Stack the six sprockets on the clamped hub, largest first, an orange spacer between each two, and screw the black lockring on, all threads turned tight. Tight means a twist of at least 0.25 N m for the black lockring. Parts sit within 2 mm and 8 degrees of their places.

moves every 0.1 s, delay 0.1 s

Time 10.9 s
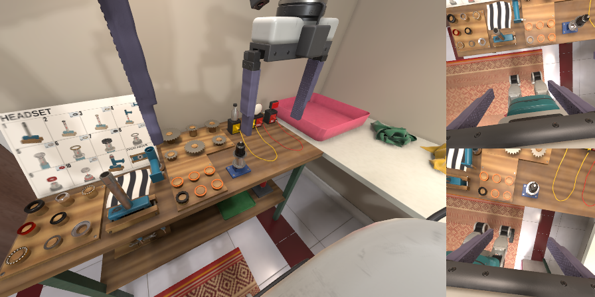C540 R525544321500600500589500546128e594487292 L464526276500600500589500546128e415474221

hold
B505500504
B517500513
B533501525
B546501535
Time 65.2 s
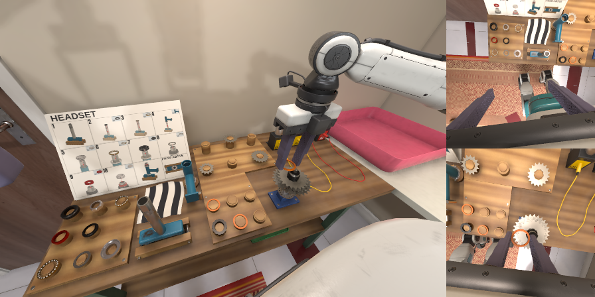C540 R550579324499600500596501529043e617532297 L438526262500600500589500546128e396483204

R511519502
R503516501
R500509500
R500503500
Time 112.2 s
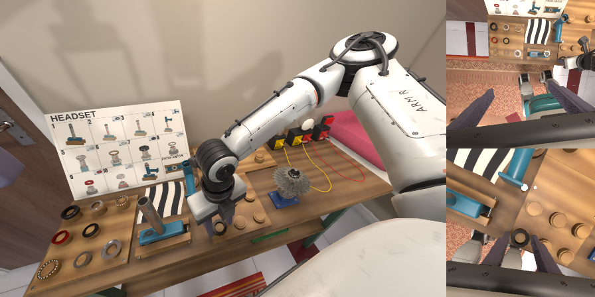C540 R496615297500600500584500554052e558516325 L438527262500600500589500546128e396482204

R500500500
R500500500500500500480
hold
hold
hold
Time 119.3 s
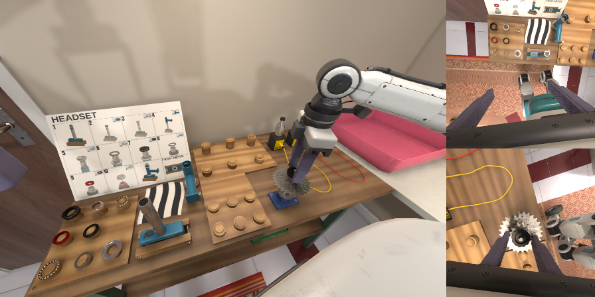C540 R552589325500600500483500401053e619537294 L438527262500600500589500546128e396483204

R500500500500496500500
R500500500500477500500
R500500500500457500500
R501500500500448500500
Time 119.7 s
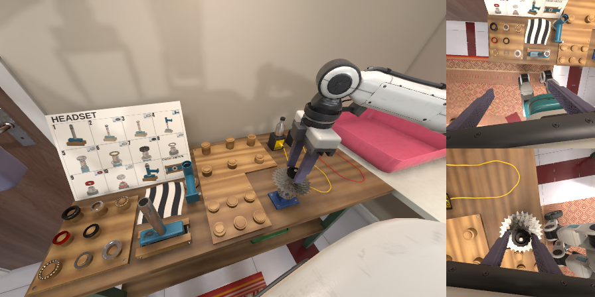C540 R552589325500600500516500401053e619537294 L438527262500600500589500546128e396483204

R500500500500446500500
R500500500499445500500
R500500500499445500500
R500500500500445500500
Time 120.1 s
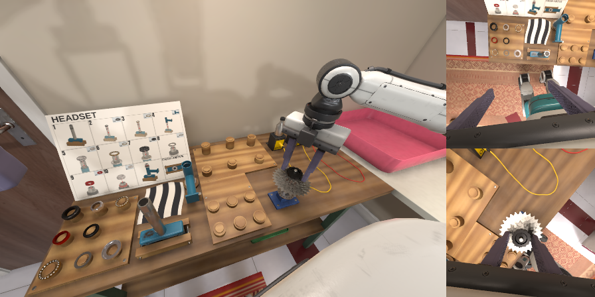C540 R552589325500600500583500445053e619537294 L438527262500600500589500546128e396483204

R500500500500445500500
R500500500500446500500
R500500500500446500500
R500500500500445499500
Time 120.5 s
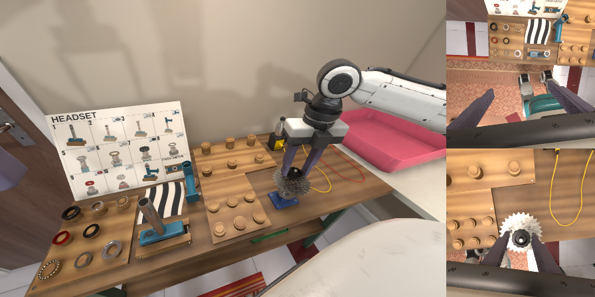C540 R552589325500600500597500523053e619538294 L438527262500600500589500546128e396483204

R500500500500445499500
R500500500500446500500
R500500500500446500500
R500500500500445500500
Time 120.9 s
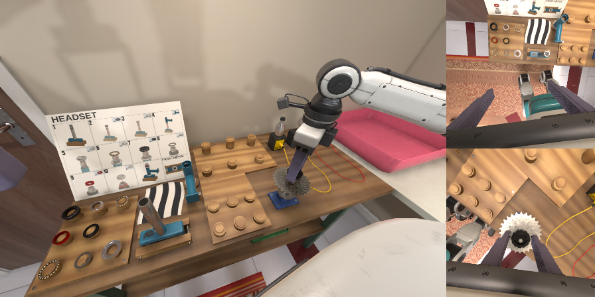C540 R552589325500600500549500587053e619538294 L438527262500600500589500546128e395483204

R500500500500445500500
R500500500500446500500
R500500500500446500500
R501500500500445500500
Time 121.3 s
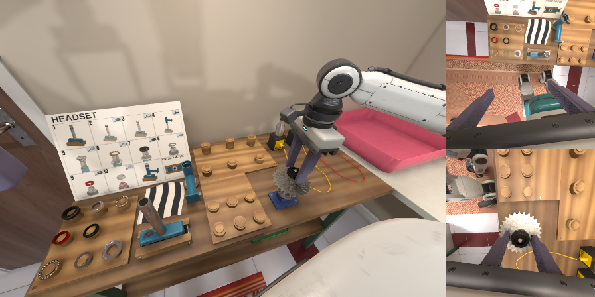C540 R552589325500600500460500591053e619538294 L438527262500600500589500546128e396483204

R500500500500445500500
R500501500500446499500
R500500500500446500500e499498501
R500500500500445500500
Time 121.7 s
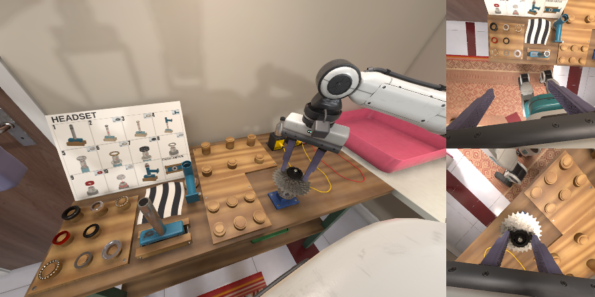C540 R552589325500600500405500533053e619538294 L438528262500600500589500546128e396483204

R500500500500445500500
R500500500500446500500
R500500500500446500500
R500500500500445500500
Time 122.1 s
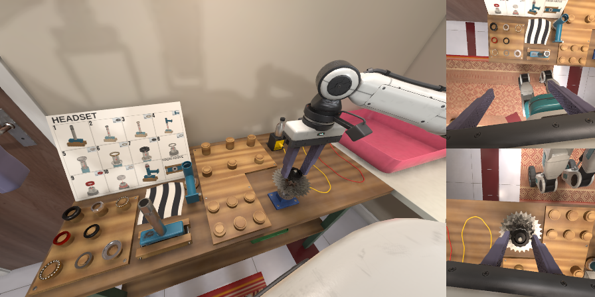C540 R552589325500600500412501453053e619538294 L438528262500600500589500546128e395483204

R500500500499449500500
R500500500499468500500
R500500500500489500500
hold
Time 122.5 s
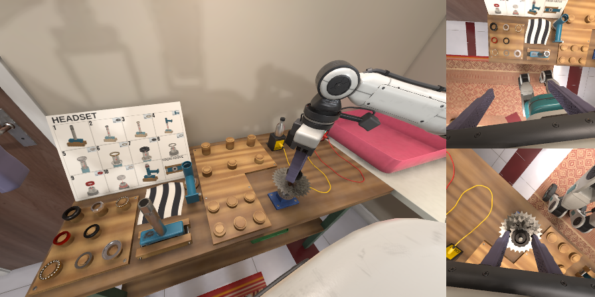C540 R552589325500600500436500423053e619538294 L438528262500600500589500546128e395483204

R500500500500500500479
hold
hold
hold
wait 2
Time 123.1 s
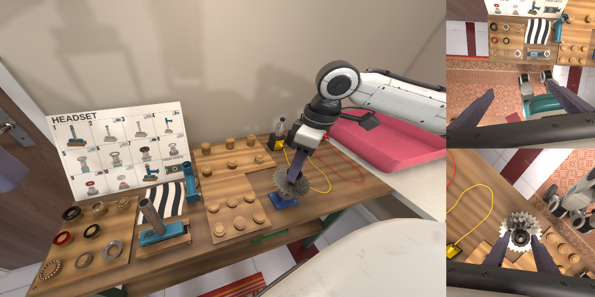C540 R552589325500600500436500423042e619538294 L438528262500600500589500546128e395483204

hold
hold
R500500500500523500500
R500500500500546500500
R500500500501554500500
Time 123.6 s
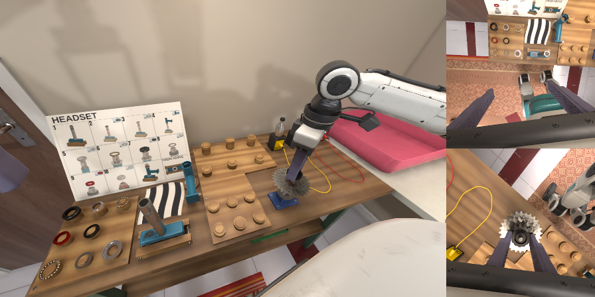C540 R553589325500600500420500440042e619538294 L438528262500600500589500546128e395483204

R500500499501555500500
R500500499500555500500
R499500499500555500500
R499500499500554500500
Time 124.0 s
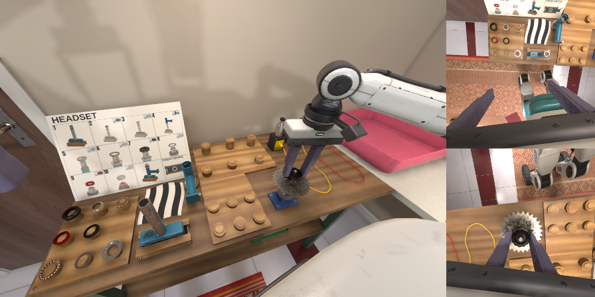C540 R553589325500600500404500528042e619539294 L438528262500600500589500546128e395483204

R499500499500554500500
R499500499500555500500
R499500500500555500500
R498500500500554500500
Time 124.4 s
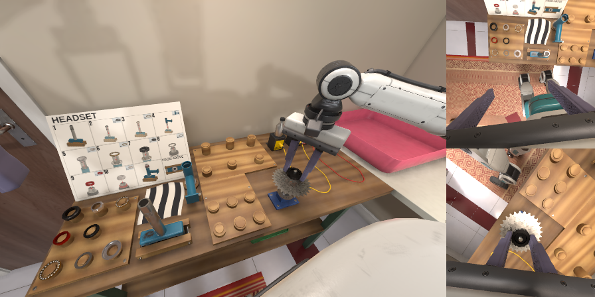C540 R553590325500600500446500584042e619539294 L438528262500600500589500546128e395483204

R498500500500554500500
R498500500500555500500
R498500500501555500500
R498500500501555500500
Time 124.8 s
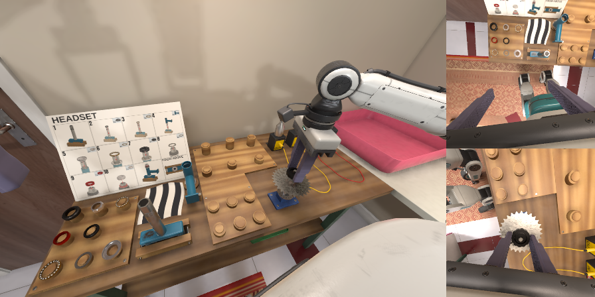C540 R553590325501600500525500597042e619539294 L438528262500600500589500546128e395483204

R498500501501555500500
R498500501501554500500
R498500501501554500500
R499500501501555500500
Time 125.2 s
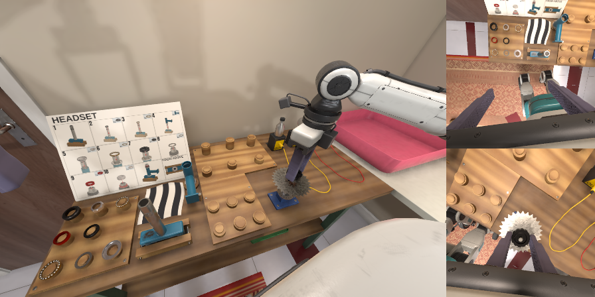C540 R553590325501600499588500548042e619539295 L438528262500600500589500546128e395483204

R499500501501555500500
R499500501501555500500
R499500502501555500500
R499500501501555499500
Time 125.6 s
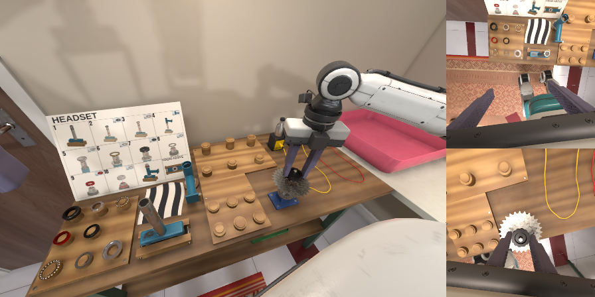C540 R553590325500600499595500468042e619539294 L438528262500600500589500546128e395483204

R500500501501555499500
R500500501501554499500
R500500501500554500500
R500500501500555500500
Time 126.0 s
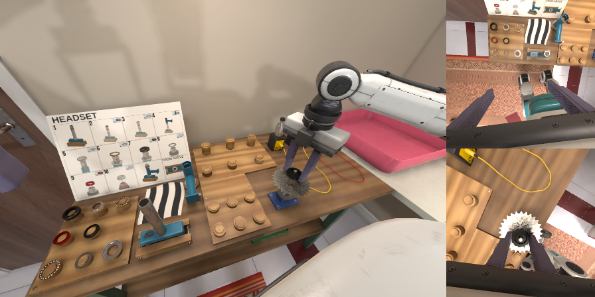C540 R553590325500600500541500409042e619539295 L438528262500600500589500546128e395483204

R500500501500552500500e500498500
R500500501501532500500
R500500500500511500500
hold
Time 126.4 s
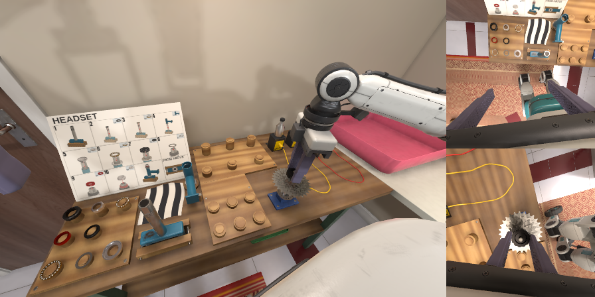C540 R552590325500600500483500401042e619539294 L438529262500600500589500546128e395483204

hold
hold
R500500500500500500511
hold
hold
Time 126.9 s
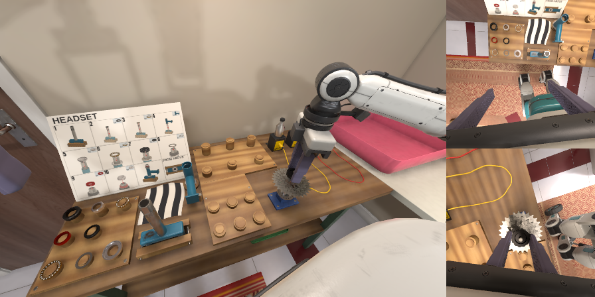C540 R552590325500600500482500402042e619539294 L438529262500600500589500546128e395483204

hold
R500500500500496500500
R500500500500477500500
R500500500500457500500
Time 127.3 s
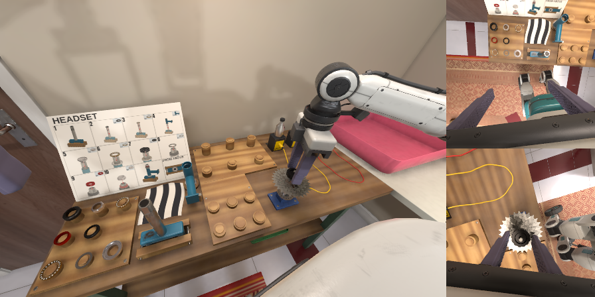C540 R552590325500600500497500400053e619539294 L438529262500600500589500546128e395483204

R500500500500448500500
R500500500500446500500
R500500500500445500500
R500500500500445500500
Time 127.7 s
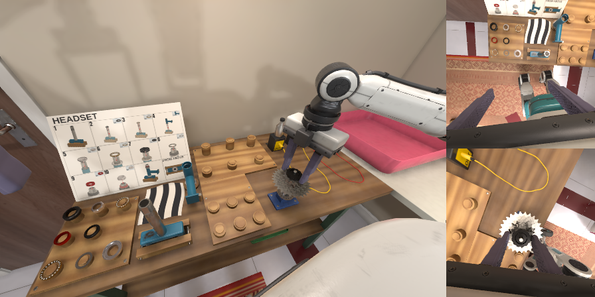C540 R552590325500600500577500436053e619539294 L438529262500600500589500546128e395483204

R500500500500445500500
R500500500500445500500
R500500500500446500500
R500500500500446499500
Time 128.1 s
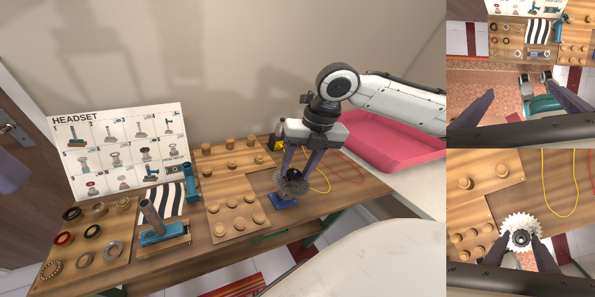C540 R552590325500600500599500513053e619540294 L438529262500600500589500546128e395483204

R500500500500445499500
R500500500500445500500
R500500500500446500500
R500500500500446500500
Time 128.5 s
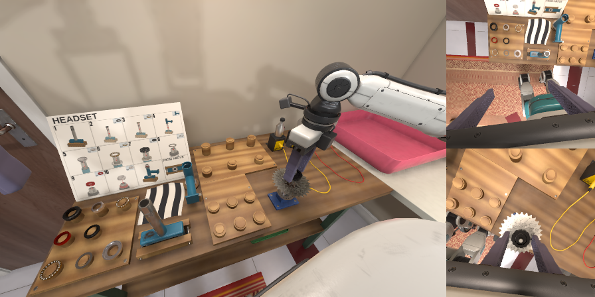C540 R552590325500600500566500575053e619540294 L438529262500600500589500546128e395483204

R500500500500445500500
R500500500500445500500
R500500500500446499500
R500500500500446499500
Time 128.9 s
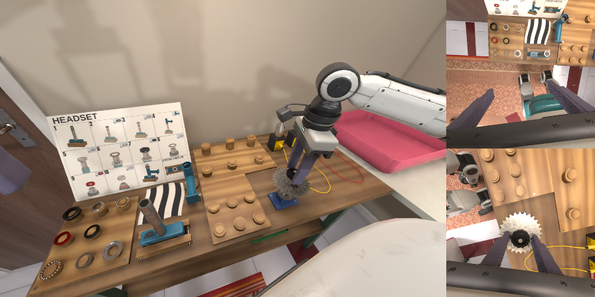C540 R552590325500600500490500600053e619540295 L438529262500600500589500546128e395483204

R500500500500445500500
R500500500499445500500
R500500500500446500500
R500500500500446500500
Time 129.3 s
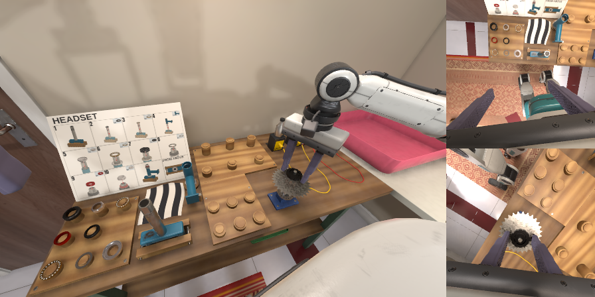C540 R552590325500600500415500552053e619540295 L438529262500600500589500546128e395483204

R500500500500445500500
R500500500500445500500
R500500500500446500500
R500500500500446500500
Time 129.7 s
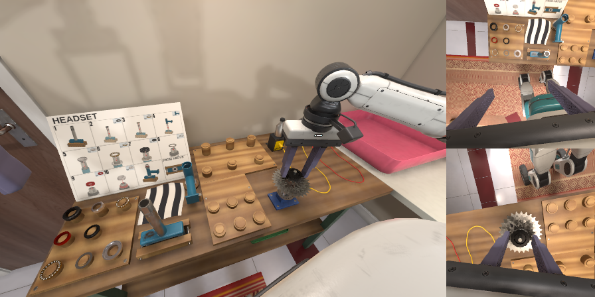C540 R552590325500600500404501473053e619540295 L438529262500600500589500546128e395483204

R500500500500445500500
R500500500500449500500
R500500500500468500500
hold
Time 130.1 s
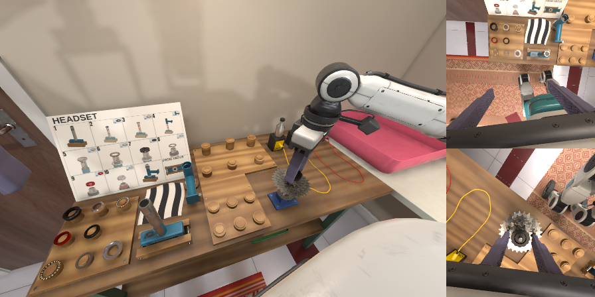C540 R552590325500600501435501424053e619540294 L438529262500600500589500546128e395483204

hold
R500500500500500500479
hold
hold
hold
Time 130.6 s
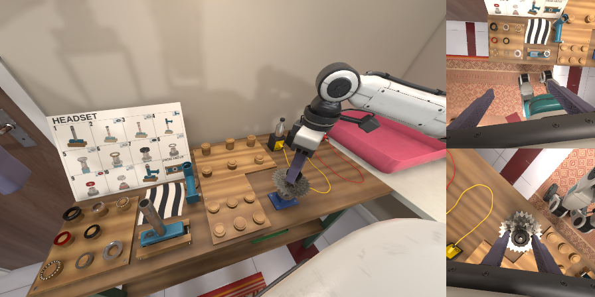C540 R553590325500600501436501423042e619540294 L438529262500600500589500546128e395483204

hold
hold
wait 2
R500500500499523500500
R500500500500546500500
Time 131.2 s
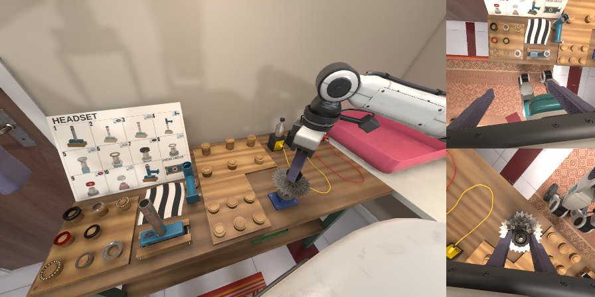C540 R553590325501600500420501440042e619540295 L438529262500600500589500546128e395483204

R500500500500554500500
R500500500500554500500
R499500500500555500500
R499500499500555500500
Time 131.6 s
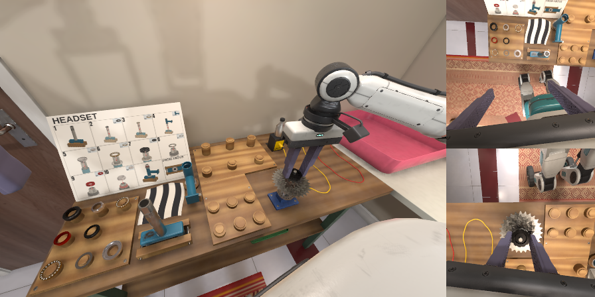C540 R553590325501600500402501518042e618541295 L438528262500600500589500546128e395483204

R499500499500554500500
R499500500501554500500
R499500500501555500500
R499500500501555500500
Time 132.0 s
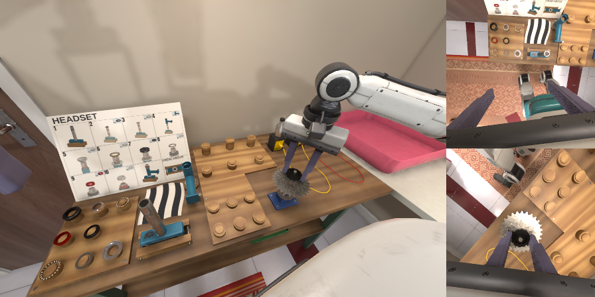C540 R553590325501600500446501584042e619541295 L438528262500600500589500546128e395483204

R498500500500555501500
R498500500501554501500
R498500500501554500500
R498500500501555500500
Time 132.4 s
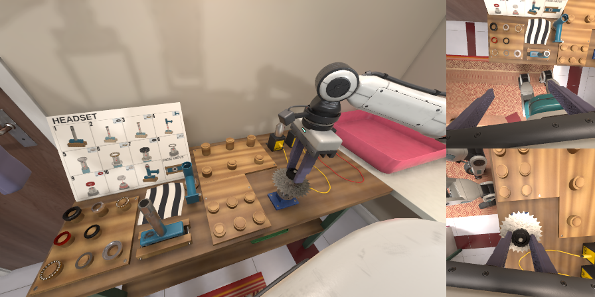C540 R553590325501600500515500599042e618541295 L438528262500600500589500546128e395483204

R498500501501555501500
R498500501501554501500
R498500501501554500500
R499500501501555500500
